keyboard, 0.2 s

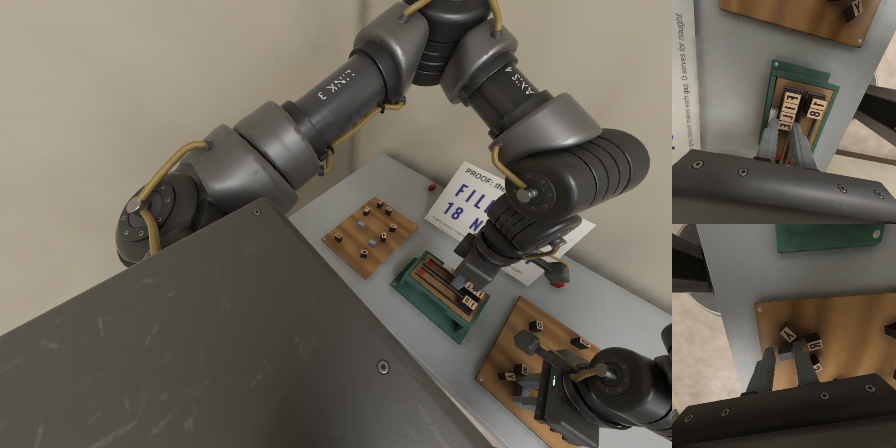R 347 518 -6, 0 100 0, 59 0 80, 26. L 260 445 184, 0 100 0, -72 0 -70, 17. Base. Camera 549, 0 81 59, 100 0 0

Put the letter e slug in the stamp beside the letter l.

R> x26 L> z15
